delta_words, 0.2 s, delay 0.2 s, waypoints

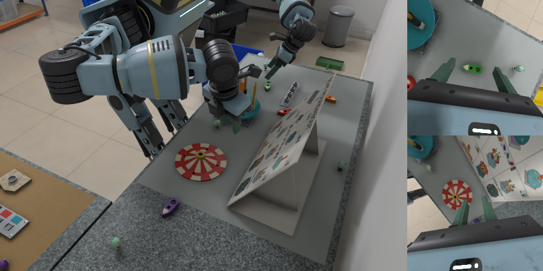R 71 519 626, 18 97 19, 68 1 -73, 30. L 276 663 1155, -46 88 13, 27 -1 96, 86. Base. Camera 1549, 0 66 75, 100 0 0

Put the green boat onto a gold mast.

R right 0 L right 2 down 16 near 3 tipaway 0 B500500500
